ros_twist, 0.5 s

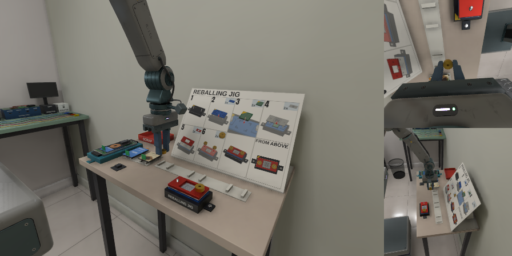R 514 -30 885, 0 0 -100, -100 2 0, 23. Base. Camera 104 -419 1118, 80 53 -28, 56 -83 0

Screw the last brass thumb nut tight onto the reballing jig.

twist: {linear: {x: -0.074, y: -0.133, z: -0.001}, angular: {x: 0.01, y: -0.01, z: 1.84}}
gripper: {position: 0.016}
cmd_vel: {linear: {x: 0.000, y: 0.000}, angular: {z: 0.000}}
